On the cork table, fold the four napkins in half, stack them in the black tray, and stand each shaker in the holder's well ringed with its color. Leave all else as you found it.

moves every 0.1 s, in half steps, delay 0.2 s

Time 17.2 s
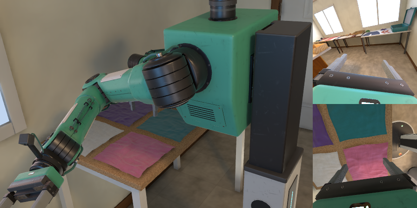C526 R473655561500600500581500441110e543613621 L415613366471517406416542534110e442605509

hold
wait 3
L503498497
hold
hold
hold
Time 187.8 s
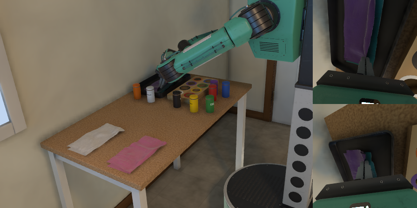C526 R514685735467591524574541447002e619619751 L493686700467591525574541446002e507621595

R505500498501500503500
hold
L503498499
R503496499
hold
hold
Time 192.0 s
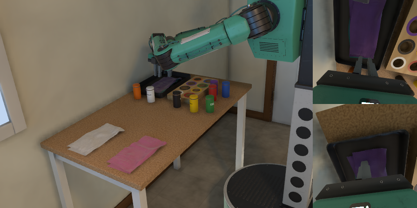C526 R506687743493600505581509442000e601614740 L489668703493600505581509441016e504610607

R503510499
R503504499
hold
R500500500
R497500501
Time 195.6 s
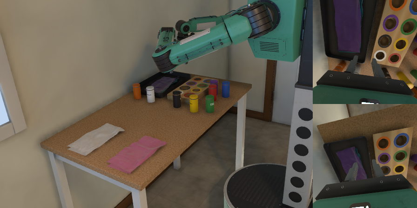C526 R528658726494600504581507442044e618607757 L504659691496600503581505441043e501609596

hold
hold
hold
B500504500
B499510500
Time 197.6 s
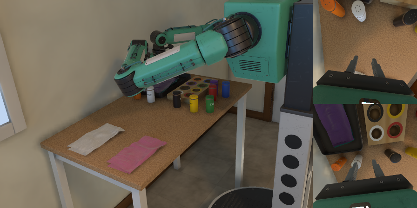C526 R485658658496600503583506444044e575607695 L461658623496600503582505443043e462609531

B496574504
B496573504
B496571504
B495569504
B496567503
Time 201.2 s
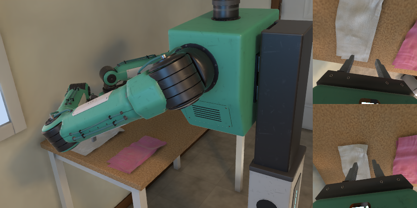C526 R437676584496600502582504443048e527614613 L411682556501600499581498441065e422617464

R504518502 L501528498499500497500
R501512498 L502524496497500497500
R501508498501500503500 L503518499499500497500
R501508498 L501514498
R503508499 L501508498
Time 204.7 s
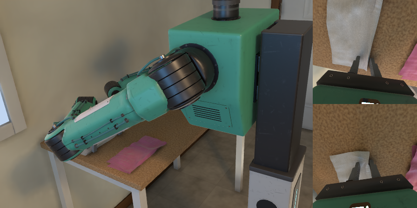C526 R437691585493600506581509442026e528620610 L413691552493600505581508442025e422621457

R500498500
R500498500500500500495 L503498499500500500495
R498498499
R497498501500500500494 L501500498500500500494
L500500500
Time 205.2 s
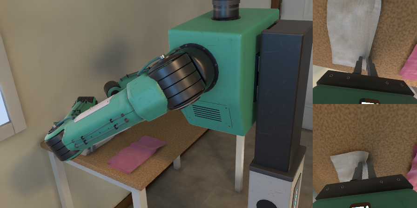C526 R436691586493600506581509442009e528620610 L413691552493600505581508442009e422621457

R497498501499500502497 L500498500502500501497
R497498501 L500498500
R499498502502500501495 L498498499500500500495
R500498500
R500498500 L497498501
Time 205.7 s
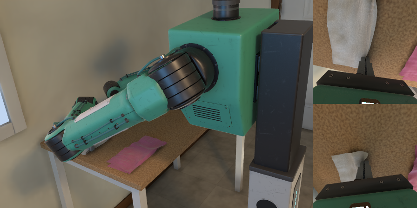C526 R435691586492600506581510442002e527620610 L413692553493600505581509442002e422621457

R500498500
hold
hold
R500494500 L501494498
R498490499 L500488500
R497482501 L497480501
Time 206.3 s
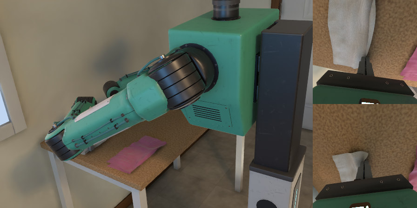C526 R435691587493600506581510442002e527620610 L412692553493600505581509442002e422621458

R497474503 L497474503
R494468504e489482506 L494468504
R494466504 L493464506
R493462506 L493464506
R492462507 L491464505
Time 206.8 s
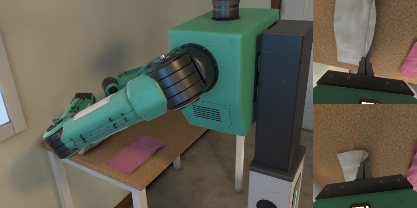C526 R433685587492600506581510442002e526617611 L411686554493600505581509442002e421618458

R490460507 L490462507
R488462508 L487460509
R484458510 L483458512
R481454513 L481454513
R482452511 L480452515
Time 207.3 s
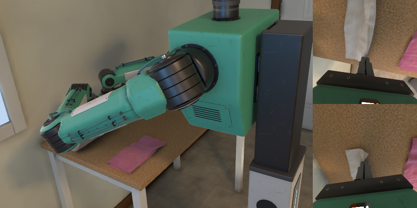C526 R430675590493600506581510442002e524612612 L408676556493600505581509442002e419614461

R482450511 L480450515
R482448511 L481448513
R483448512 L482450511
R484444510 L484444510e494466519
R487442509 L487442509e494464519
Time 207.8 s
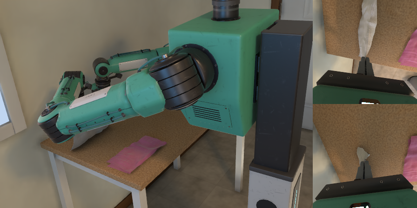C526 R424661594492600506581510442002e519606612 L401662561493600505581509442002e418607465

R488436508 L487436509
R488432508 L487434509
R488432508e478460499 L488432508
R490434507 L488434508
R491440505 L490440507
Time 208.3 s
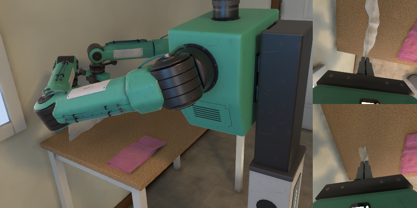C526 R421647596493600506581510442002e516597613 L398647564493600505581509441002e416598468

R494448504498500499500 L491448505
R497462503 L495462502
R499476502 L497474501
R498486499
hold
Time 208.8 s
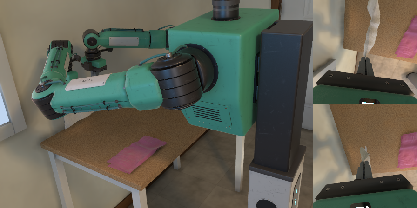C526 R419634598493600505581509442002e513591613 L395635565493600505581509441002e415592471

L503498499
hold
hold
hold
R503498499
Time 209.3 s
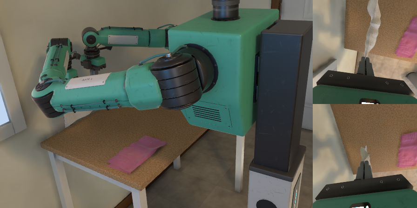C526 R418633598493600505581509442002e513591613 L395634566493600505581509441002e415592471

hold
hold
hold
hold
hold
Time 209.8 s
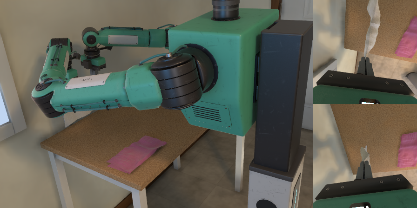C526 R419633598493600505581509442002e513591613 L395634566493600505581509441002e415592471

hold
hold
hold
hold
B500497500
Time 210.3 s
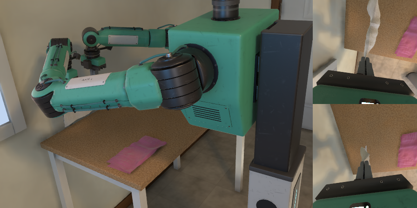C526 R419633598493600505581509442002e513591613 L395634566493600505581509441002e415592471

B500491500
B501484500
B501478499
B502471499
B502465499
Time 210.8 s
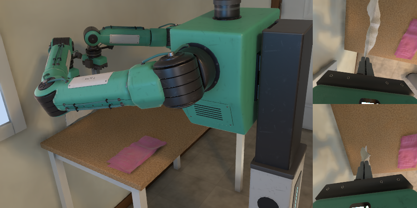C526 R421633603493600506581509442002e516591618 L398634571493600506581509441002e418592477

B502459499
B502454498
B502448498
B503443498
B503439498
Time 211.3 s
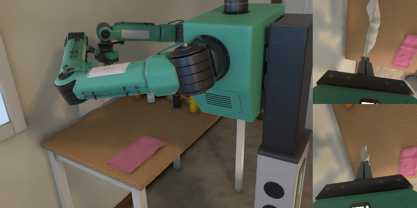C526 R434633623493600506580509441002e529591638 L410634591493600505580509441002e430592497

B503436498
B503433498
B504430498
B504428497
B503426497
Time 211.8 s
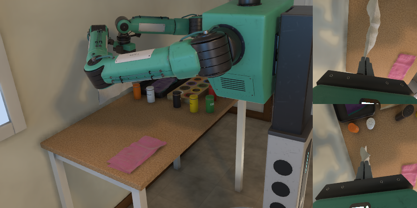C526 R453633654493600506580509441002e548591668 L429633622493600505580509440002e448592527

B503425498
B504426498
B504427497
B503428497
B503430498
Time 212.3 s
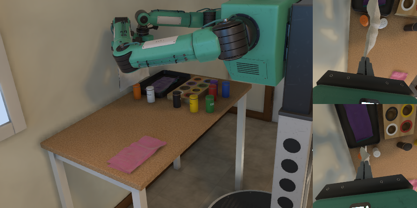C526 R477633693493600506579509440002e570591702 L453634661493600505579509439002e469592563

B503432498
B503435498
B503439498
B503443498
B503448498
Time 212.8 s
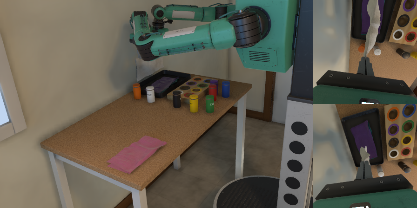C526 R497633723493600506579509439002e590591732 L473633692493600505579509439002e488592594

B502453498
B502459499
B502465499
B502471499
B501477499
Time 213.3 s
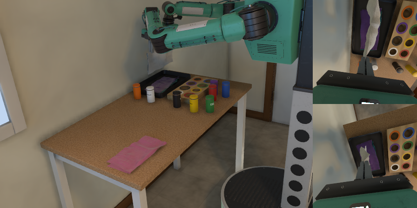C526 R510633743493600505579509439002e604591753 L485633712493600505578509438002e501592615

B501484499
B500491500
hold
hold
hold
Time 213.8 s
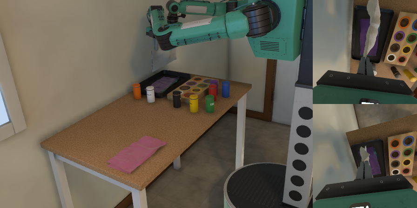C526 R514633748493600506579509439002e609591759 L489634717493600505578509438002e505592621

hold
hold
hold
hold
hold
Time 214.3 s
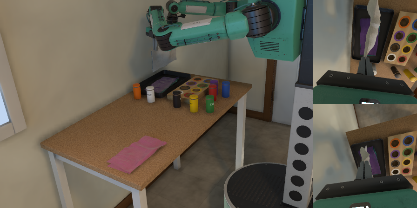C526 R513633748493600506579509439002e609591759 L489634717493600505578509438002e505592621

hold
hold
hold
R489504500 L490504498
R474512499501498503500 L475512497501498503500
R453520501503496503500 L457522498503496503500
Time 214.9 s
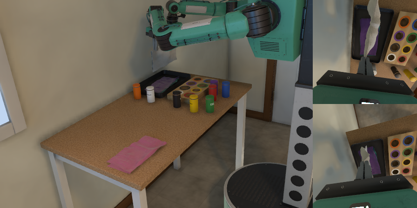C526 R513633748493600506579509439002e608591759 L488634716493600505578509438002e505592621

R442528502 L444528499503498503500
R434536501503498503500 L437534498503498503500
R435540504505498504500 L438540501503498503500
R447538505505498504500 L451538502503498503500
R463536503505498504500 L464536501503498503500
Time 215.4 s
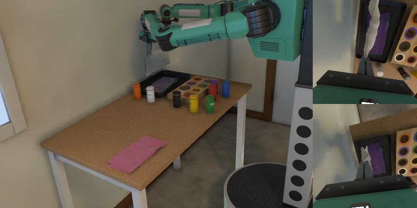C526 R499641749491599507580511441002e596592748 L475641717491599507580512440002e506593623

R480534504502498505500 L482534501503498503500
R492532503502498505500 L493532501503498503500
R498532504503500503500 L497530503502500505500
R499534502503500503500 L498532504502500505500
R499532502 L499532502503500503500
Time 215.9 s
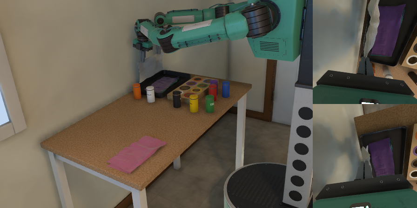C526 R491650750488599509580515443002e591595742 L467651717488599509580515442002e508596625

R499530502503500503500 L499530502
R500526500 L500526500503500503500
R503524499503500503500 L503522499503500503500
R505518498503500503500 L504518495503500503500
R509514495503500503500 L509514495503500503500
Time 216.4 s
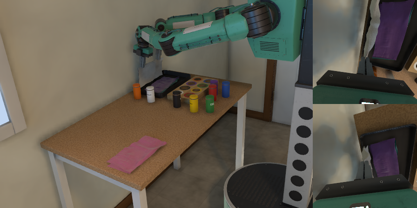C526 R490659751485598511580518443002e592599740 L466660718485598511580519442002e510601625

R512512492503500503500 L513512491503500503500
R516510490502500505500e514508513 L517510488503500503500
R517510488502500505500 L520510485503500503500e492506479
R518510489503500503500 L520510485503500503500e494508480
R517512486503500503500 L519512487505500504500
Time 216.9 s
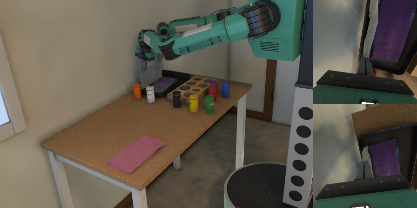C526 R492663749481597514579523443002e596602744 L469664717482597513579522443002e508604619

R517514486502500505500 L519516487505500504500
R519516487502500505500 L521518483502500505500
R521518487505500504500 L523516484502500505500
R521518487505500504500 L523516484504500506500
R520518485503500503500 L523518484505500504500
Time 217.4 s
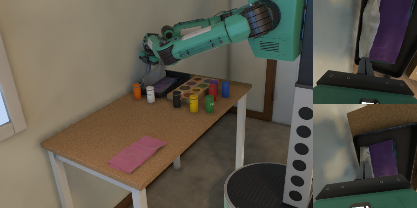C526 R497668746477596517578528444002e602606748 L474669712477596516578528444002e507608612

R520518485502500505500 L523518484505500504500
R519518487504500506500 L523520484503502503500
R522520486505500504500 L523520484502502505500
R521520487503500503500 L523518484503500503500
R520522485503500503500 L524520485503500503500
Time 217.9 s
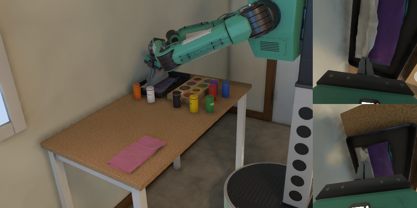C526 R501673743473594519577533445002e607610751 L479674709474595519576532444002e506613605

R521524483503500503500 L523520484503500503500
R522522486503500503500 L523520482503500503500
R521518487502500505500 L523520482503500503500
R519516487502500505500 L522518486504500506500
R517514488503500503500 L519516487
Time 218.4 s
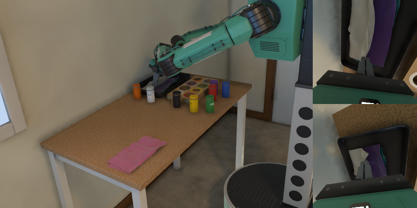C526 R507680739470593522575537446002e612615752 L486680704471593522575537445002e507617599

R517508488503500503500 L519514487503500503500
R517506488 L517514486
R516504490501500503500 L519514487503500503500e501506492
R515502491503500503500 L517514488
R512500492 L513508491501500503500
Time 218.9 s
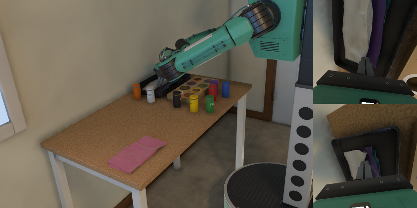C526 R511683736468592523574540446002e616617753 L490685701468592524574540446002e508620595

R508500493502500501500 L510504493501500503500
hold
R503498499
L500498500
hold
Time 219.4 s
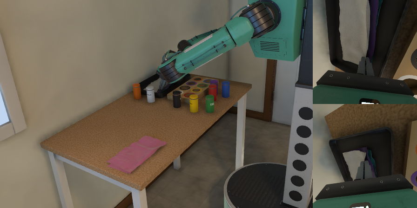C526 R512683734466591525574542447002e617618753 L492687699466591525573542447002e508621594

hold
R506500496 L503498497
R510502493 L506500496
R510504492 L509502495
R510504492501500503510 L509500495502500501510
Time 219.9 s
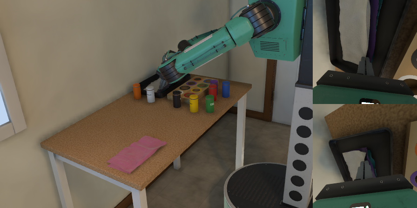C526 R514684734466591525574542447002e618618754 L493687699466591525573542447002e508621593

R510502493502500501507 L507498494500500500507
R506498496500500500507 L504496495500500500505
R503494497 L503496497
R505494498500500500514 L503496497500500500509
R506494496 L506494496
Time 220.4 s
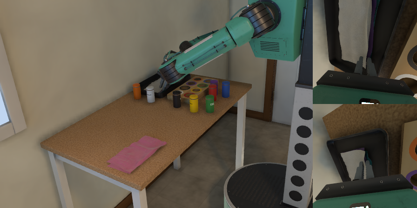C526 R515684733466591525573542447022e619619754 L494687698466591525573542447022e508621592

R504492495500500500506e497492503 L506492496500500500506
R504492495 L506492496
R506490496 L506490496
R508486497499500497500 L506484496499500497500
R506478496495500496504 L507478494496500494503
